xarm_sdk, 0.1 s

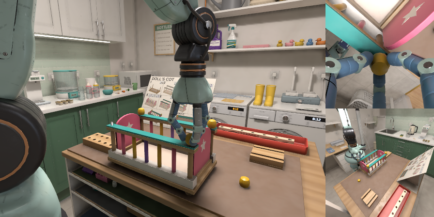R 311 -147 172, 0 0 -100, 20 -98 0, 21, tips 0 -18 146, 16 10 145, -16 9 146. Base. Camera -90 -329 354, 81 54 -24, 55 -84 -1
arm.set_servo_cartesian([311.0, -147.1, 171.7, 179.7, 0.0, 11.6])
arm.set_gripper_position(127)
arm.move_thumb(0.0, -18.4, 145.8)
arm.move_index(15.7, 10.3, 145.3)
arm.move_middle(-16.5, 8.6, 146.0)
base.move(0.0, 0.0, 0.0)

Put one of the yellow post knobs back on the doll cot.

arm.set_servo_cartesian([312.1, -145.3, 171.7, 179.9, -0.2, -16.5])
arm.set_gripper_position(37)
arm.move_thumb(0.0, -6.0, 140.6)
arm.move_index(4.4, 1.0, 139.0)
arm.move_middle(-2.0, -0.8, 138.8)
base.move(0.1, 0.0, 0.0)
